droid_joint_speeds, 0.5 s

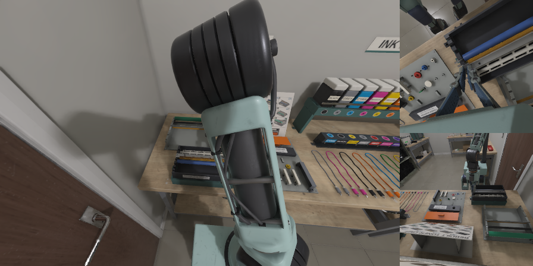R joints -53 28 -60 125 34 46 -16, 409 13 1005, 0 0 -100, 23 97 0, 7. Torso joints 423. Base. Camera 1 142 1562, 71 6 -70, 8 -100 0

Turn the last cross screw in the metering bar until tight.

[-0.18, 0.19, -0.28, 0.00, 0.27, 0.14, 1.07, 1.00, -0.001, 0.000, 0.000, 0.000]
